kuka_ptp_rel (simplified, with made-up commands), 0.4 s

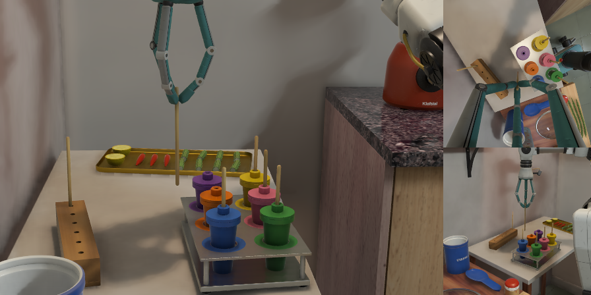R joints -19 127 36 100 -58 88 91, 490 -297 1061, 1 0 -100, -47 88 -1, 3, tips 0 -7 199, 7 4 199, -7 4 199. Torso joints 250. Camera 657 807 1301, -20 -94 -28, -98 21 1

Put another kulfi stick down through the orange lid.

PTP_REL {A1 4.29, A2 -1.19, A3 -0.11, A4 6.95, A5 1.36, A6 0.27, A7 5.22}
GRIP(0.0)
